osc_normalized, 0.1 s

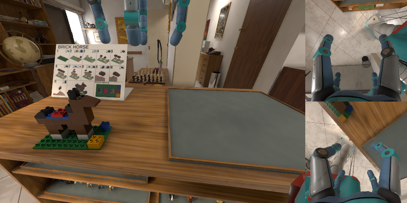R 320 -149 1104, 2 1 -100, -59 -81 -2, 91, tips 0 -53 123, 53 0 123, 0 52 123, -52 0 123. L 305 326 1308, -1 0 -100, 0 -100 0, 126, tips 0 73 123, 73 0 123, 0 -73 123, -73 0 123. Base. Head -35 28. Camera 151 -53 1093, 72 -51 -46, -58 -82 0

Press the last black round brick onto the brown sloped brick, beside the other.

[-0.031, -0.021, 0.005, 0.000, 0.000, 0.000, -0.45, 0.000, 0.000, 0.000, 0.000, 0.000, 0.000, 0.000, 0.000, 0.000, 0.000, 0.000, 0.000, 0.000, 0.000, 0.000, 0.000, 0.000, 0.000, -1.00, 0.000, 0.000, 0.000, 0.000, 0.000, 0.000, 0.000, 0.000, 0.000, 0.000, 0.000, 0.000, 0.000, 0.000, 0.000, 0.000, 0.000]
